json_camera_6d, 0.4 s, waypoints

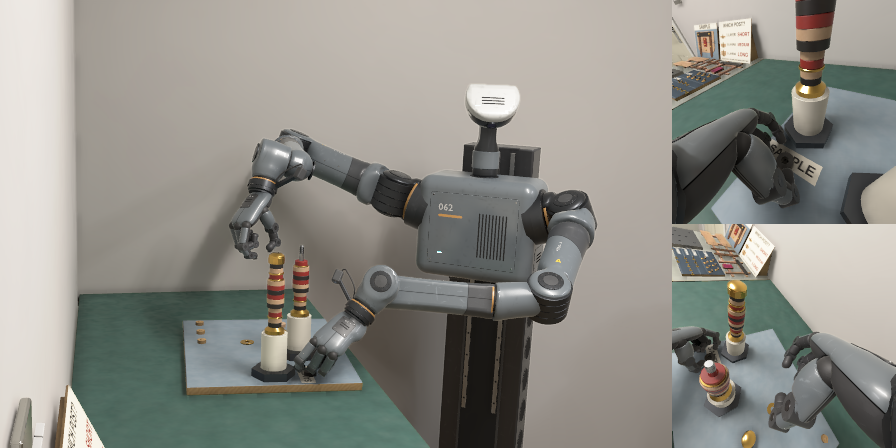R -160 68 1922, 22 96 17, -68 28 -68, 23, tips 17 19 107, 26 73 109, 6 44 75, -13 41 66. L -52 291 1805, -42 80 43, 46 -22 86, 22, tips 17 -20 108, 26 -73 109, 6 -44 75, -13 -40 66. Camera 648, 4 -98 -18
{"right": {"position": [-0.160, 0.068, 1.922], "rotation": [0.698, -0.031, -0.715, -0.681, 0.280, -0.677], "gripper": 0.023, "thumb": [0.017, 0.019, 0.107], "index": [0.026, 0.073, 0.109], "middle": [0.006, 0.044, 0.075], "ring": [-0.013, 0.041, 0.066]}, "left": {"position": [-0.052, 0.291, 1.805], "rotation": [-0.781, -0.560, 0.278, 0.463, -0.220, 0.858], "gripper": 0.022, "thumb": [0.017, -0.020, 0.108], "index": [0.026, -0.073, 0.109], "middle": [0.006, -0.044, 0.075], "ring": [-0.013, -0.040, 0.066]}}

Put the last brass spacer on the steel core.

{"right": {"position": [-0.186, 0.122, 1.944], "rotation": [0.907, -0.186, -0.377, -0.294, 0.360, -0.885], "gripper": 0.022, "thumb": [0.017, 0.019, 0.107], "index": [0.027, 0.073, 0.109], "middle": [0.006, 0.044, 0.075], "ring": [-0.013, 0.041, 0.067]}, "left": {"position": [-0.052, 0.290, 1.805], "rotation": [-0.781, -0.560, 0.278, 0.463, -0.220, 0.858], "gripper": 0.022, "thumb": [0.017, -0.020, 0.108], "index": [0.026, -0.072, 0.109], "middle": [0.006, -0.044, 0.074], "ring": [-0.013, -0.040, 0.066]}}
